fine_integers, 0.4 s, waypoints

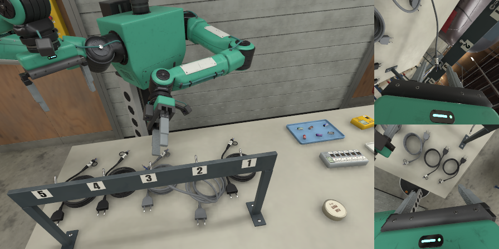R 322 -455 326, 0 0 -100, 0 -100 0, 110. L 548 -362 214, 66 -66 -37, 56 9 83, 53. Camera 867 -560 568, -57 54 -62, 72 69 -7
32152,-45465,32610,-31383,-9,27,11000,54754,-36186,21427,15787,11512,2025,5299

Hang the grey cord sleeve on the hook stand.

32158,-45491,32609,-31398,-9,14,11000,52704,-34262,22548,15822,11530,2042,5299
